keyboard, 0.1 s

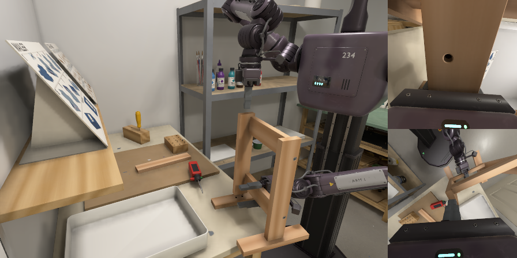R 174 187 705, 1 100 0, -8 0 -100, 0. L 158 475 605, -98 -2 -22, 2 -100 1, 59. Base. Camera 574, 0 36 93, 100 1 0

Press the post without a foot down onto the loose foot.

R> d3 f3 L> f2 x10
